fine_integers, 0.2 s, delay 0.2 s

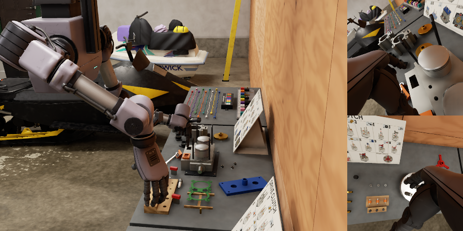R 391 -430 1219, -40 38 -83, 71 -44 -55, 96, tips 15 -12 123, 26 105 124, 5 106 125, -16 106 122, -40 102 103. L 374 553 925, 4 1 -100, 9 -100 -1, 71, tips 15 12 123, 26 -105 125, 5 -43 75, -11 -40 66, -27 -38 60. Base. Camera 628 -1368 1753, -16 93 -33, 99 16 -2
39125,-43033,121926,-22695,-12125,2488,9600,1506,-1206,12307,2592,10543,12444,500,10634,12532,-1610,10620,12174,-3973,10203,10318,37369,55298,92542,-31309,-1439,-572,7090,1470,1197,12273,2583,-10457,12474,500,-4329,7465,-1131,-4028,6641,-2705,-3763,5952,0,0,0

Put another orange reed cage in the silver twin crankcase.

39081,-43110,121929,-22703,-12129,2505,9600,1499,-1201,12307,2592,10539,12445,500,10631,12533,-1610,10615,12175,-3972,10200,10320,37335,55222,92509,-31330,-1436,-570,7102,1481,1215,12237,2529,-10462,12487,500,-4354,7486,-1133,-4028,6651,-2708,-3774,5992,-53,3420,-9
